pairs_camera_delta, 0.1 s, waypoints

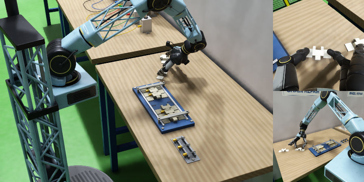R 154 -131 2185, -60 48 64, 38 -53 76, 57, tips 0 -42 176, 30 120 161, 0 39 178, -30 125 156. Base. Camera 1138, -2 -84 -55

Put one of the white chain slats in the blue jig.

position x=+0 y=+17 z=+10 rotation rx=+0.0 ry=+0.2 rz=-0.1 thumb thumb_x=+0 thumb_y=+0 thumb_z=+0 index index_x=+0 index_y=+2 index_z=-2 middle middle_x=+0 middle_y=+0 middle_z=+0 ring ring_x=+0 ring_y=+0 ring_z=+0
